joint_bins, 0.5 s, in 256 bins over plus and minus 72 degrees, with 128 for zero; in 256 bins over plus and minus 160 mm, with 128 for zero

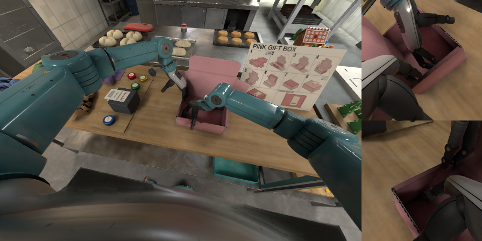R joints 67 17 -80 83 65 -58 49, 460 41 40, -42 26 -87, 86 42 -30, 96, tips 15 -12 123, 21 104 125, 4 112 124. L joints 86 23 -88 62 98 -72 -54, 556 135 104, 2 30 -95, 0 95 30, 96, tips 15 12 123, 21 -106 124, 5 -100 124. Torso joints 348. Base. Camera 120 13 542, 55 11 -83, 19 -98 0

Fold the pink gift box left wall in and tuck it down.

128 129 128 129 128 128 128 255 128 128 128 128 128 128 128 124 130 127 128 128 127 128 129 127 255 128 128 128 128 128 128 127 123 128 128 128 128 128
